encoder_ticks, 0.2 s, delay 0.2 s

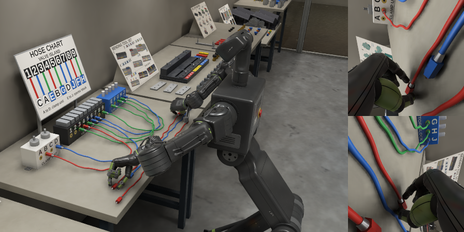R joints 80 67 -113 134 10 -95 65, 400 -363 864, 10 -67 -74, 99 5 9, 8, tips 15 31 124, 16 64 124, 6 43 73, -10 40 66, -22 39 59. L joints 77 68 -110 134 10 -96 64, 395 371 864, 7 67 -74, -100 1 -9, 11, tips 14 -29 124, 15 -65 125, 6 -44 74, -10 -40 66, -21 -39 60. Torso joints 391. Base. Camera -265 1544 1804, 31 -85 -43, -93 -36 5
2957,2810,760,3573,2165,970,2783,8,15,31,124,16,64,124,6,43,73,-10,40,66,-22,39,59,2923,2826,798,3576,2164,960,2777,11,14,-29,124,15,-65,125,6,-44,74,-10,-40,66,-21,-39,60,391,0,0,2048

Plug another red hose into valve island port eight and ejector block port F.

2951,2806,758,3568,2160,973,2788,12,16,29,124,15,65,125,6,43,74,-10,40,66,-21,39,59,2916,2824,795,3569,2159,965,2782,12,16,-30,125,15,-64,125,6,-44,74,-10,-40,66,-21,-39,60,391,0,0,2048
